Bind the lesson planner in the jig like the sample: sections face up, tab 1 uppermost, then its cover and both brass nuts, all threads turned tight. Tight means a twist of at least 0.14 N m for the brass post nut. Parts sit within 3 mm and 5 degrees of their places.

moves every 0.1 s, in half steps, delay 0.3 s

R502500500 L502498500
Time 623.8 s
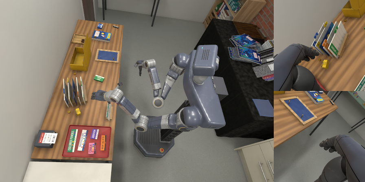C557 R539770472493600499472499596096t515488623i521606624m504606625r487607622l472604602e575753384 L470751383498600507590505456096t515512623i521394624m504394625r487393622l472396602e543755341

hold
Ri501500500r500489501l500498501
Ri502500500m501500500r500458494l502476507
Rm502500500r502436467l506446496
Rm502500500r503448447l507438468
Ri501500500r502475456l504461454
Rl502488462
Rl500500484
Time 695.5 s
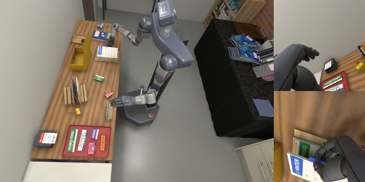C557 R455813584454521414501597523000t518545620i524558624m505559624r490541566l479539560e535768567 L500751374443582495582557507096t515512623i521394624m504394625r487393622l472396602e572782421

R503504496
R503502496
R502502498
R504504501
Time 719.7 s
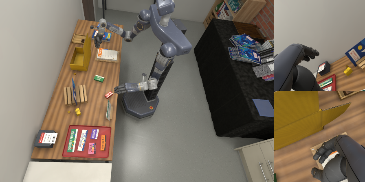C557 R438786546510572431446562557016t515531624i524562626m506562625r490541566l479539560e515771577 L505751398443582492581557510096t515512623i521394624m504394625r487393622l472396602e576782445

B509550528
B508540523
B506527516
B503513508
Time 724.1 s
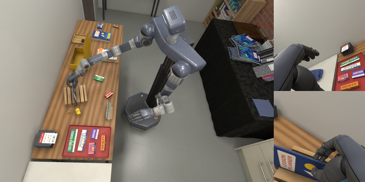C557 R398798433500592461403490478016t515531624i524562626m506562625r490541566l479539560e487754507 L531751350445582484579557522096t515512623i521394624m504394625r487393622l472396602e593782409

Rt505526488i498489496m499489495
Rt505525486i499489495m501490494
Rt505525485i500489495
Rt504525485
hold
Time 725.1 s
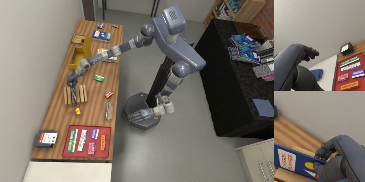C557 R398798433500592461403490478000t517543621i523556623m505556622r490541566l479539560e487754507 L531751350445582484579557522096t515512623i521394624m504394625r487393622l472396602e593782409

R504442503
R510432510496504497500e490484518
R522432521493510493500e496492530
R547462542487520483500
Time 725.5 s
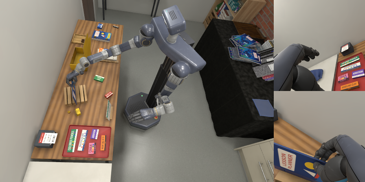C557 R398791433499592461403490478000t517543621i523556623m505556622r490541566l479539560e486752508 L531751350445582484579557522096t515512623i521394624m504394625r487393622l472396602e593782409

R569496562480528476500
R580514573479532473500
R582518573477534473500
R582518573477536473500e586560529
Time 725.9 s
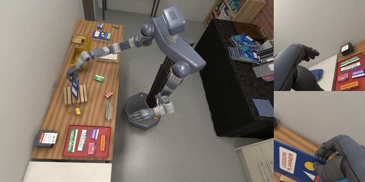C557 R404779438502590456401495486000t518544620i524557624m505556622r490541566l479539560e487753515 L531752350445582485579557522096t515512623i521394624m504394625r487393622l472396602e593782409

R582518573477534473500e590554522
R579518575479532473500
R572520579479532473500
R565520584479532473500
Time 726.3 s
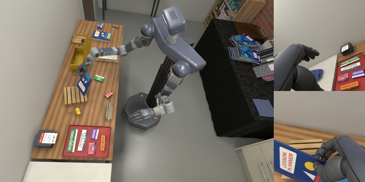C557 R421782453504580440402514512000t518544620i524557624m505556622r490541566l479539560e505767523 L531751350445582484579557522096t515512623i521394624m504394625r487393622l472396602e593782408

R558520589481530474500
R551522593482528476500
R544522596482526478500
R538522599481524480500
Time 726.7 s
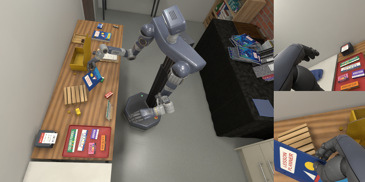C557 R436786470502569427412535531000t518544620i524557624m505556622r490541566l479539560e526778523 L531751350445582484579557522096t515512623i521394624m504394625r487393622l472396602e593782408

R533522602483524480500
R529522603485522481500
R524522605485522483500e508498512
R522520604485522483500e502496521
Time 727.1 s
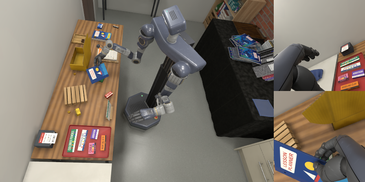C557 R445790491496558419427554542000t518544620i524557624m505556622r490541566l479539560e538781517 L531751350445582484579557522096t515512623i521394624m504394625r487393622l472396602e593782408

R524520605485522483500e497494524
R525520603485522483500
R522520604487522483500
R523520602487522483500e480492531
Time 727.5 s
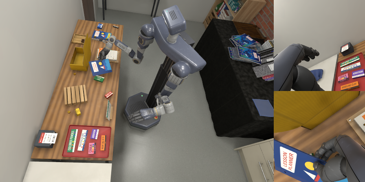C557 R451795513488549414443568546000t518544620i524557624m505556622r490541566l479539560e540781519 L531751350445582484579557522096t515512623i521394624m504394625r487393622l472396602e593782408

R523520602485522483500
R523520602485522483500
R525518603487522483500
R525518603487522483500
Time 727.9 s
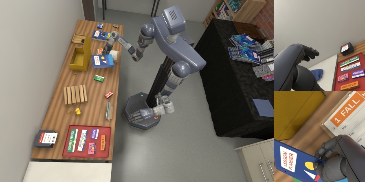C557 R455799536479541411460579546000t518544620i524557624m505556621r490541566l479539560e538779525 L531751350445582485579557522096t515512623i521394624m504394625r487393622l472396602e593782408

R525518603487522483500
R524518596487520483500
R522516588489520486500
R517512569492516488500
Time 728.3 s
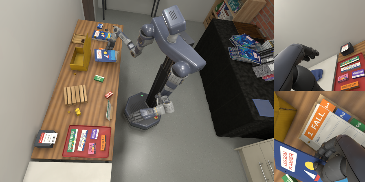C557 R460803559469534411478588542000t518544620i524557624m505556621r490541566l479539560e534775536 L531751350445582484579557522096t515512623i521394624m504394625r487393622l472396602e593782408

R513508547496510491500
R508504522497506495500
hold
R502498498
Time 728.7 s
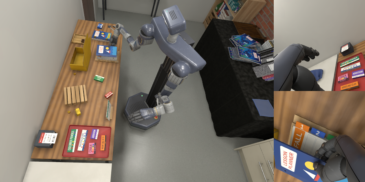C557 R464807578460530413493593535000t518544620i524557624m505556621r490541566l479539560e530767548 L531751350445582484579557522096t515512623i521394624m504394625r487393622l472396602e593782408

hold
R502500498502500500500
R505514493504498501500
R509526487508498502500
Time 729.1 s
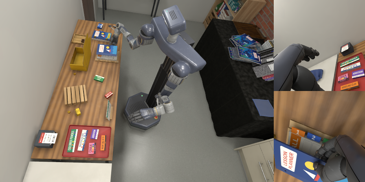C557 R464807581459530414496594534000t518544620i524557624m505556621r490541566l479539560e530765550 L531751350445582484579557522096t515512623i521394624m504394625r487393622l472396602e593782408

R506526489
R505520495
R502516498
R502512500
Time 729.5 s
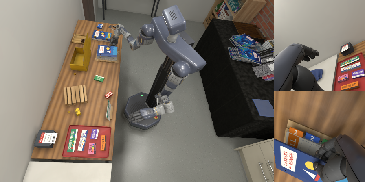C557 R465811580459532415496593537000t518544620i524557624m505556621r490541566l479539560e531767548 L531751350445582484579557522096t515512623i521394624m504394625r487393622l472396602e593782408

R500508500
R500504498
R501502496
R503504494
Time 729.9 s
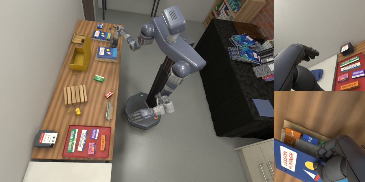C557 R465815579459533415496593538000t518544620i524557624m505556621r490541566l479539560e531768547 L531751350445582484579557522096t515512623i521394624m504394625r487393622l472396602e593782408

R504504499
R504504501
R502504500
R502506500
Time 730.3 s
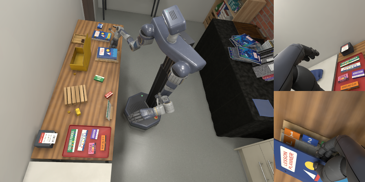C557 R465816579459533415496592538000t518544620i524557624m505556621r490541566l479539560e531768547 L531751350445582484579557522096t515512623i521394624m504394625r487393622l472396602e593782408

hold
hold
R500496498506498499500
R498490498514498501500
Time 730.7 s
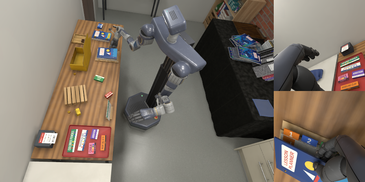C557 R465817579459533415495592538000t519543620i524557624m505554621r490541566l479539560e531768547 L531751350445582484579557522096t515512623i521394624m504394625r487393622l472396602e593782408

R498488498515498505500
R503488496511498506500
R505492495507500505500e502512480
R505498497505502505500e498510479
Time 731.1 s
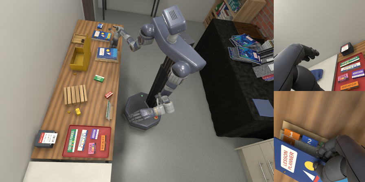C557 R465816579460538416495590543000t519544620i524557624m505555621r490541566l479539560e531769545 L531751350445582484579557522096t515512623i521394624m504394625r487393622l472396602e593783408

R505500497503500505500
R504498499503500505500e496506489
R502500498e492504488
Re493502495
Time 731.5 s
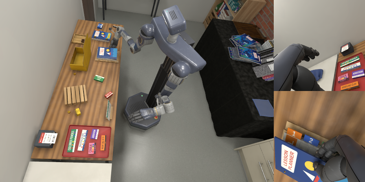C557 R465815578459542419492587549000t519544620i524558624m505555621r490541566l479539560e532772541 L531751350445582484579557522096t515512623i521394624m504394625r487393622l472396602e593782408

R502498500500500502500
hold
hold
Rt501518490i498490496m500493496
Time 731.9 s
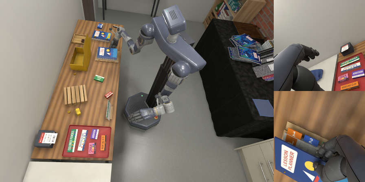C557 R465816578458542420490586550000t519544620i524558624m505555621r490541566l479539560e531773539 L531751350445582484579557522096t515512623i521394624m504394625r487393622l472396602e593782408

Rt500506497i499497499m500498499
Rt500499500i500501500m500501500
Rt500498500i500502500m500502500
Ri500502500m500502500
Ri500501500
R502500498502500500500
R502502500508500500500
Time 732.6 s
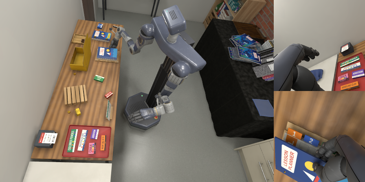C557 R465816578457541420490586550002t519541620i523560624m505557622r490541566l479539560e531773539 L531751350445582484579557522096t515512623i521394624m504394625r487393622l472396602e593782408

R502504500515500499500e500510482
R502504502516500499500
R501504504515502499500i501500500
R494502511510502500500m500499500e491500494
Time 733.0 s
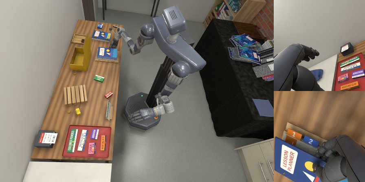C557 R465816579458545421490584553003t519541620i523561624m505558622r490541566l479539560e532773538 L531751350445582484579557522096t515512623i521394624m504394625r487393622l472396602e593782408

R489500516
R484498517m500499500
R484498517
R484496517i499499500
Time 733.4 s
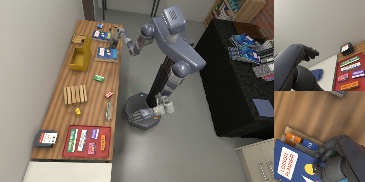C557 R464817581457552426491579561003t519541620i524561624m505557622r490541566l479539560e531775535 L531751350445582484579557522096t515512623i521394624m504394625r487393622l472396602e593782408

R487488516i499498500
R494468511m500499500
R501448506502498500500t499496501i500499500m500500501
R505432493507494497500t498493503i500502501m500503502
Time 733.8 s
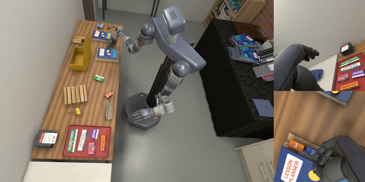C557 R460817585457552426491579561003t519541620i524561624m505557622r490541566l479539560e528772539 L531751350445582484579557522096t515512623i521394624m504394625r487393622l472396602e593782408

R513430474513488494500t497492503i500503501m501505502
R521458443522478492500t497493503i500503501m501505502
R526490419530472492500
R528506408534468490500t499497501i500501500m500502501
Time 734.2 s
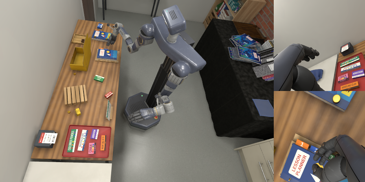C557 R460806584460555427490577563008t518537622i524560625m505558623r490541566l479539560e527770541 L531751350445582484579557522096t515512623i521394624m504394625r487393622l472396602e593782408

R530508408535468488500i500501500
R526506419529470489500
R521506435524476492500
R515504454517484495500
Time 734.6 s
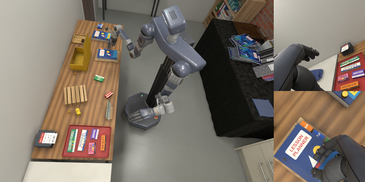C557 R466804568480574436481561577016t515531624i524563625m506562625r490541566l479539560e532777529 L531751350445582484579557522096t515512623i521394624m504394625r487393622l472396602e593782408

R510502471511488496500
R507502487
hold
hold
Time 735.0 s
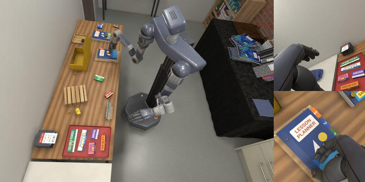C557 R470806555493585447471549583017t515531624i524563625m506563625r490541566l479539560e539781518 L531751350445582484579557522096t515512623i521394624m504394625r487393622l472396602e593782408

hold
R502498500
B500500501
B502501508
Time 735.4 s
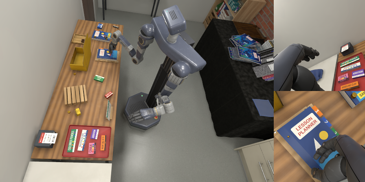C557 R471806554495585448470548582017t515531624i524563625m506563625r490541566l479539560e540781517 L531751350445582484579557522096t515512623i521394624m504394625r487393622l472396602e593782408

B506502520
B511504535
B515506548
B517508559
B519509566
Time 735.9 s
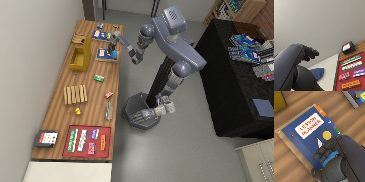C557 R468806550496585448468548581017t515531624i524563625m506563625r490541566l479539560e537781514 L534751348445582483578557524096t515512623i521394624m504394625r487393622l472396602e594782408

B521510570
B521510572
B520509571
B519508566
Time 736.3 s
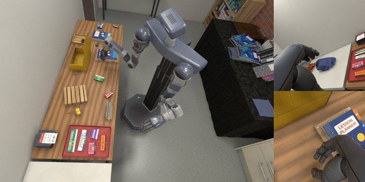C557 R451806522505585448455548575017t515531624i524563625m506563625r490541566l479539560e526781498 L550752333449582474573557537096t515512623i521394624m504394625r487393622l472396602e600782403

B517507558
B514506547
B510505535
B506503521
